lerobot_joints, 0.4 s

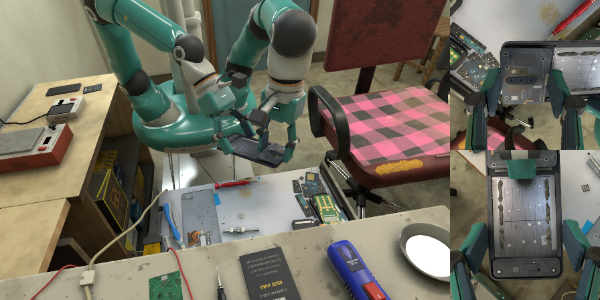R joints -39 32 93 -32 30 11, 540 117 86, 52 37 -77, 69 -71 13, 75. L joints -10 42 45 -14 91 -37, 603 183 105, 7 -11 -99, -72 -70 3, 48. Torso joints 278. Camera 1025 53 498, -75 4 -66, 13 99 -9
{"right_j1.pos": -39.0, "right_j2.pos": 32.2, "right_j3.pos": 93.3, "right_j4.pos": -31.8, "right_j5.pos": 30.2, "right_j6.pos": 10.7, "right_grip.pos": 79, "left_j1.pos": -9.6, "left_j2.pos": 42.1, "left_j3.pos": 44.8, "left_j4.pos": -14.2, "left_j5.pos": 91.4, "left_j6.pos": -37.5, "left_grip.pos": 50, "t1.pos": 278.1}

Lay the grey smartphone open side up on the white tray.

{"right_j1.pos": -36.2, "right_j2.pos": 37.5, "right_j3.pos": 85.4, "right_j4.pos": -26.2, "right_j5.pos": 32.1, "right_j6.pos": 5.0, "right_grip.pos": 67, "left_j1.pos": -10.1, "left_j2.pos": 43.5, "left_j3.pos": 37.2, "left_j4.pos": -16.3, "left_j5.pos": 98.0, "left_j6.pos": -29.3, "left_grip.pos": 47, "t1.pos": 278.1}
